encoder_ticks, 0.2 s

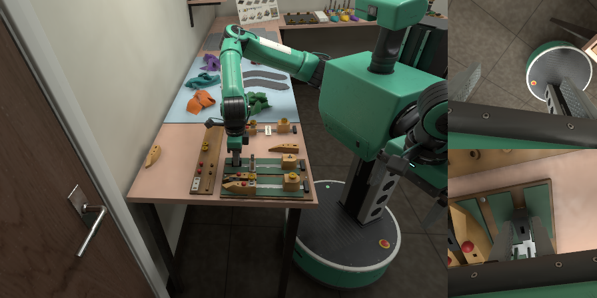R joints 116 23 -114 100 -68 74 97, 560 -61 866, 0 0 -100, -48 -88 0, 26. L joints 149 73 -114 117 120 -112 46, 398 399 1058, 0 0 -100, 0 -100 0, 110. Torso joints 453. Base. Camera 828 599 1492, -25 -74 -63, -93 37 -7
3368,2310,751,3188,1272,2887,3156,26,3744,2884,748,3377,3409,776,2567,110,453,0,0,2048

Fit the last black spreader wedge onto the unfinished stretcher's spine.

3368,2310,751,3188,1272,2887,3156,32,3744,2884,748,3376,3409,776,2567,110,453,0,0,2048
